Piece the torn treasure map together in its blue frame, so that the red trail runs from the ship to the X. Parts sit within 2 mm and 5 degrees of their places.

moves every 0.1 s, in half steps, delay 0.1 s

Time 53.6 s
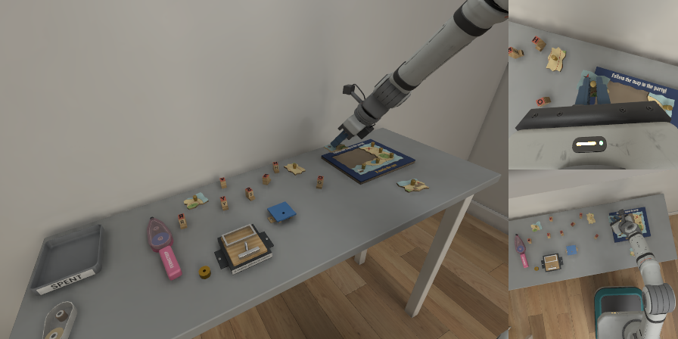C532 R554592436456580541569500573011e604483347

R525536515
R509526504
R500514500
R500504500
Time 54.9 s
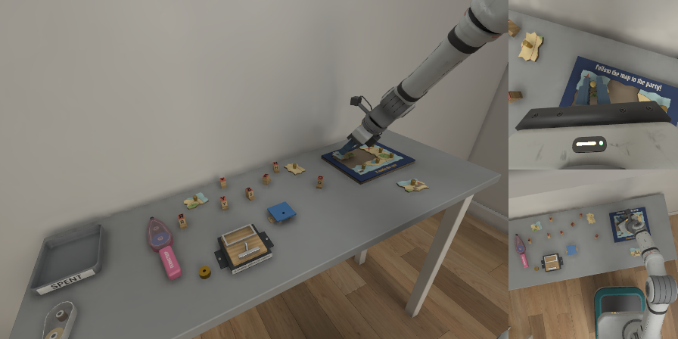C532 R563603441456581539566500575011e606490354

R498506500
R498504501
R498502501
R498502500
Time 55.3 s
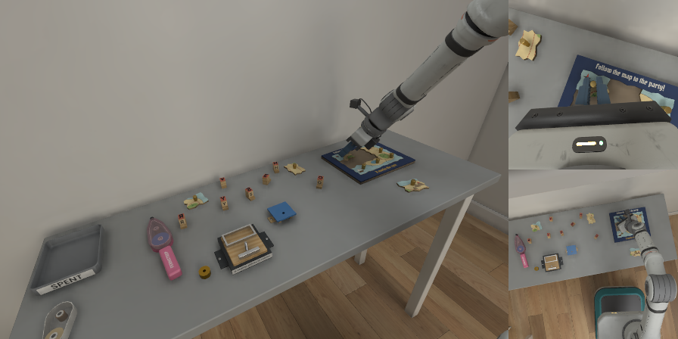C532 R563605441456581539566500575011e606491355

hold
hold
R498500500
hold
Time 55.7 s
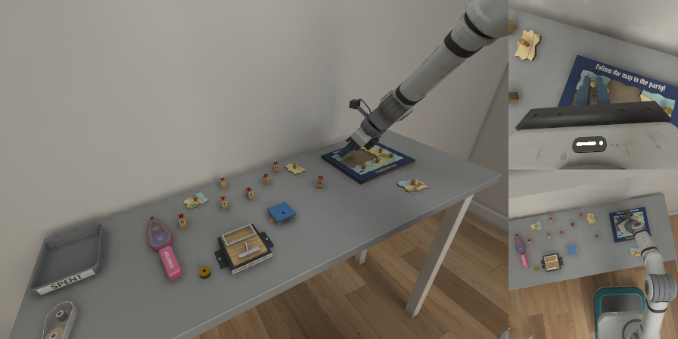C532 R563605441456581539566499575011e606491355

R498500500500498500513
hold
hold
hold
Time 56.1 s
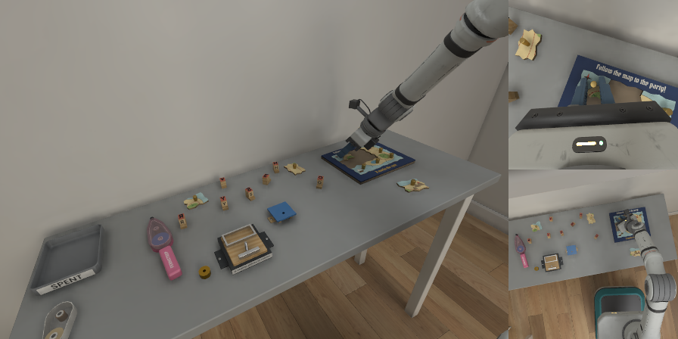C532 R562605441456581539566499575024e606491355

hold
hold
R500482500
R498464500
R482444497500498502500
